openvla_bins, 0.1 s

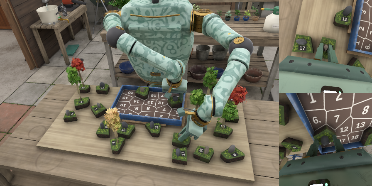R 176 24 1102, 15 59 79, -97 -8 24, 46. L 175 179 923, -41 64 66, 24 -62 75, 16. Base. Camera 794, -9 -78 -62

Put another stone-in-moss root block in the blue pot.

128 126 126 128 128 128 106 128 128 128 128 128 128 0 128 128 128
